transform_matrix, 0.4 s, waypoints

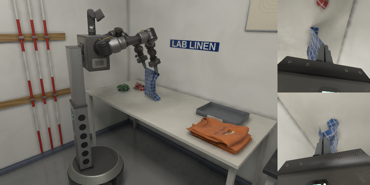R 652 -77 323, 35 7 -94, -94 0 -35, 2. L 652 154 323, 35 -7 -93, 94 0 35, 2. Base. Camera -388 -1642 736, 45 83 -32, 88 -47 1
right matrix: 0.024 -0.938 0.346 0.652 -0.998 0.000 0.069 -0.077 -0.065 -0.346 -0.936 0.323; gripper: 0.002
left matrix: 0.025 0.935 0.353 0.652 0.998 -0.001 -0.069 0.154 -0.065 0.354 -0.933 0.323; gripper: 0.002
base: 0.000 0.000 0.000

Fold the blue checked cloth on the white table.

right matrix: 0.024 -0.940 0.341 0.595 -0.998 0.000 0.068 -0.074 -0.064 -0.342 -0.938 0.263; gripper: 0.000
left matrix: 0.024 0.940 0.341 0.597 0.997 0.001 -0.071 0.157 -0.067 0.342 -0.937 0.264; gripper: 0.000
